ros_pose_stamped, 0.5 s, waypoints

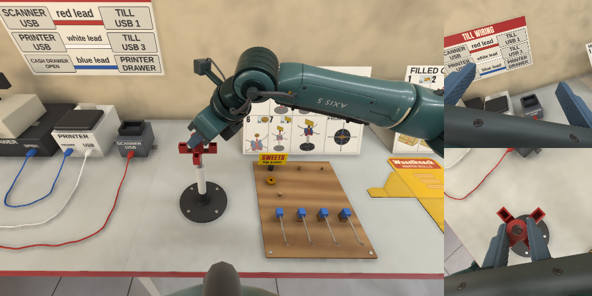R 479 54 240, 30 49 -82, 85 -52 0, 24. L 387 362 446, 98 -18 -7, -19 -88 -44, 110. Base. Head 0 42. Camera 113 0 541, 74 0 -67, 0 -100 0
right_pose: {position: {x: 0.4787, y: 0.0537, z: 0.2399}, orientation: {x: -0.831, y: -0.466, z: -0.265, w: 0.148}}
right_gripper: {position: 0.0240}
left_pose: {position: {x: 0.3875, y: 0.3622, z: 0.4459}, orientation: {x: -0.695, y: 0.227, z: -0.676, w: 0.092}}
left_gripper: {position: 0.1100}
base: {forward: 0.0000, left: 0.0000, turn_left: 0.000}
head: {pan: 0.001, tilt: 0.733}

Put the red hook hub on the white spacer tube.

right_pose: {position: {x: 0.4773, y: 0.0538, z: 0.1939}, orientation: {x: -0.831, y: -0.465, z: -0.265, w: 0.148}}
right_gripper: {position: 0.0000}
left_pose: {position: {x: 0.3874, y: 0.3622, z: 0.4458}, orientation: {x: -0.695, y: 0.227, z: -0.676, w: 0.093}}
base: {forward: 0.0000, left: -0.0001, turn_left: 0.000}
head: {pan: 0.003, tilt: 0.731}
